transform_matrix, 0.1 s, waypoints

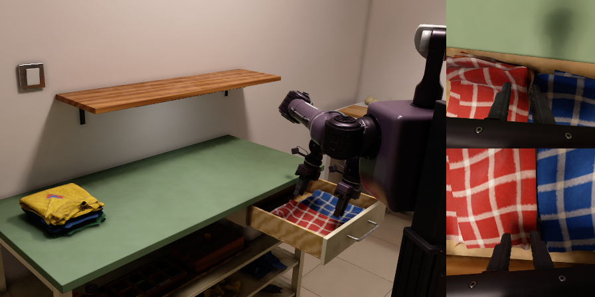R 388 29 729, -3 25 -97, 57 -79 -22, 26. L 546 128 745, 4 30 -95, 58 -78 -22, 26. Base. Camera -992 791 1492, 92 -21 -33, -20 -98 4
right matrix: 0.818 0.574 -0.034 0.388 0.563 -0.788 0.251 0.029 0.118 -0.224 -0.967 0.729; gripper: 0.026
left matrix: 0.811 0.584 0.039 0.546 0.548 -0.782 0.298 0.128 0.205 -0.220 -0.954 0.745; gripper: 0.026
base: 0.000 0.000 0.000

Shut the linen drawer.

right matrix: 0.818 0.574 -0.034 0.388 0.563 -0.787 0.252 0.029 0.118 -0.226 -0.967 0.779; gripper: 0.030
left matrix: 0.808 0.587 0.048 0.537 0.551 -0.782 0.290 0.130 0.208 -0.208 -0.956 0.795; gripper: 0.030
